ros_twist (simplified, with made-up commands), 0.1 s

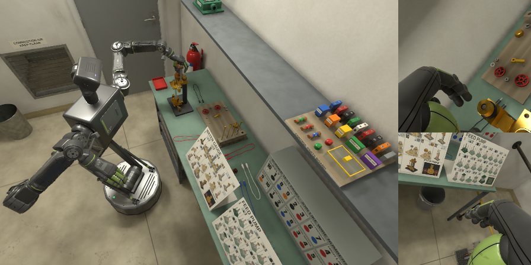R 303 -314 1206, 0 0 -100, 100 0 0, 96, tips 15 -12 123, 21 106 124, 4 106 125, -13 107 122, -28 104 102. L 293 596 1155, 11 4 -99, -95 -30 -12, 39, tips 15 -20 125, 24 -73 125, 6 -74 125, -10 -40 66, -21 -39 60. Base. Camera 771 -607 2114, -15 58 -80, 95 30 4

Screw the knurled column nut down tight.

right_twist: {linear: {x: 0.000, y: 0.000, z: 0.000}, angular: {x: 0.00, y: 0.00, z: 0.00}}
right_gripper: {position: 0.096}
right_thumb: {thumb_x: 0.000, thumb_y: 0.000, thumb_z: 0.000}
right_index: {index_x: 0.000, index_y: 0.000, index_z: 0.000}
right_middle: {middle_x: 0.000, middle_y: 0.000, middle_z: 0.000}
right_ring: {ring_x: 0.000, ring_y: 0.000, ring_z: 0.000}
right_little: {little_x: 0.000, little_y: 0.000, little_z: 0.000}
left_twist: {linear: {x: 0.019, y: -0.003, z: -0.021}, angular: {x: -0.08, y: 0.04, z: 0.68}}
left_gripper: {position: 0.037}
left_thumb: {thumb_x: -0.009, thumb_y: 0.011, thumb_z: 0.000}
left_index: {index_x: 0.000, index_y: 0.000, index_z: 0.000}
left_middle: {middle_x: 0.000, middle_y: 0.000, middle_z: 0.000}
left_ring: {ring_x: 0.000, ring_y: 0.000, ring_z: 0.000}
left_little: {little_x: 0.000, little_y: 0.000, little_z: 0.000}
cmd_vel: {linear: {x: 0.000, y: 0.000}, angular: {z: 0.00}}
